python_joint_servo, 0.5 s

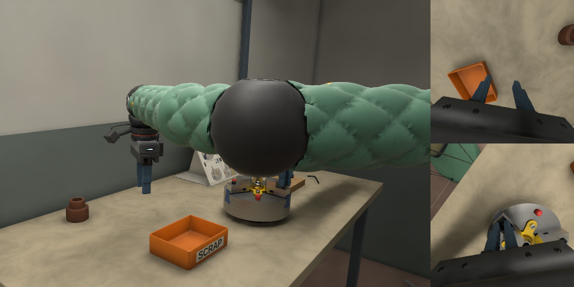R joints 72 20 -76 112 -103 103 120, 627 96 127, 0 0 -100, 52 85 0, 10. L joints 91 57 -94 89 90 -87 92, 850 450 151, 1 0 -100, 87 -50 0, 46. Torso joints 688. Base. Camera 208 1048 451, 57 -80 -21, -81 -59 5
right.servo_j([1.263, 0.352, -1.331, 1.961, -1.805, 1.796, 2.093])
right.gripper.move(0.010)
left.servo_j([1.590, 0.999, -1.632, 1.556, 1.568, -1.517, 1.605])
left.gripper.move(0.046)
torso.move(0.688)
base.move(0.000, 0.000, 0.000)

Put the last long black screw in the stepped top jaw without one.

right.servo_j([1.204, 0.333, -1.268, 1.954, -1.843, 1.854, 2.896])
right.gripper.move(0.025)
